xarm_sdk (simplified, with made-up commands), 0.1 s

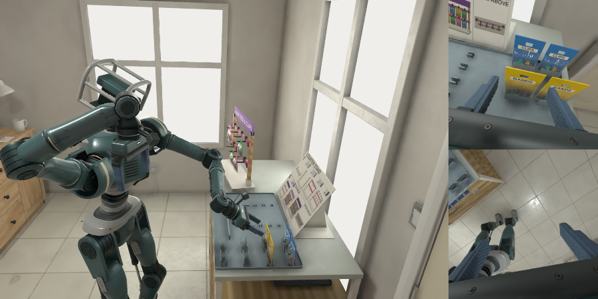R 333 -338 509, 1 0 -100, 0 -100 0, 110. L 624 102 115, 77 31 -56, 38 -93 0, 76. Base. Camera 815 -1016 933, -28 88 -38, 95 32 3
right.set_servo_cartesian([332.8, -337.6, 509.3, 179.9, -0.4, 0.1])
right.set_gripper_position(850)
left.set_servo_cartesian([623.6, 102.5, 115.1, 179.7, -56.1, 22.4])
left.set_gripper_position(584)
base.move(0.0, 0.0, 0.0)

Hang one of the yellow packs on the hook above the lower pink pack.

right.set_servo_cartesian([332.9, -337.6, 509.2, 179.9, -0.4, 0.1])
left.set_servo_cartesian([638.6, 108.3, 104.0, 179.7, -56.1, 22.4])
base.move(0.1, 0.0, 0.0)
